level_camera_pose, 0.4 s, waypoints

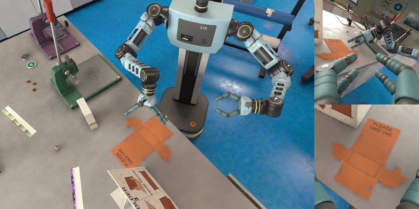R -51 937 528, -10 84 -54, -94 9 32, 112, tips 19 -95 112, 19 94 113, -19 94 113, -19 -94 113. L 275 823 538, -97 16 15, 5 -49 87, 33, tips 19 25 131, 19 -25 131, -19 -25 131, -19 25 131. Base. Camera 1060, 0 84 55, 100 -1 0
R487734382490584446406509532112t500500500i500500500m500500500r500500500 L569706385403516515505451587033t500500500i500500500m500500500r500500500 B500500500

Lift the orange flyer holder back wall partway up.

R489756368485593466408500540112t500500501i500500499m500500499r500500499 L567715386402515514504449586034i500499500m500499500r500501500
